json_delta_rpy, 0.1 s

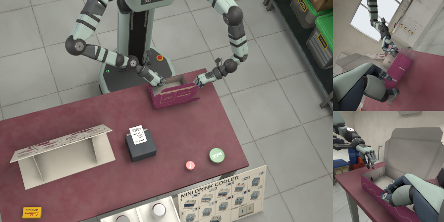R 403 -29 49, -7 67 -74, 97 21 9, 0, tips 13 35 104, 17 44 105, 3 42 105, -11 38 101. L 487 125 48, 10 -37 -92, 6 93 -36, 13, tips 12 -21 105, 13 -58 105, 5 -37 62, -8 -34 55. Base. Camera 1336 -567 1876, -37 24 -90, 35 93 11

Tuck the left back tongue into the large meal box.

{"right": {"grip": 0.01}, "left": {"position": {"x": 4.2, "y": 0.1, "z": 1.2}, "rotation": {"roll": 0.2, "pitch": -2.6, "yaw": -3.3}}}
